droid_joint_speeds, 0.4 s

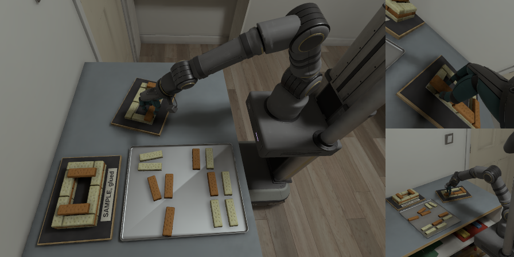R joints -32 26 -25 97 -17 25 43, 585 63 50, 4 -1 -100, 96 -29 4, 11, tips 13 23 105, 13 55 106, 6 38 53. Torso joints 470. Base. Camera 498 519 631, -8 -55 -83, -100 6 6

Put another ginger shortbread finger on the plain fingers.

[0.01, 0.01, 0.00, 0.02, 0.00, -0.04, 0.00, 0.86, -0.002, -0.029, 0.006, -0.005, 0.028, 0.006, 0.000, 0.000, 0.000, 0.000, 0.000, 0.000, 0.000]
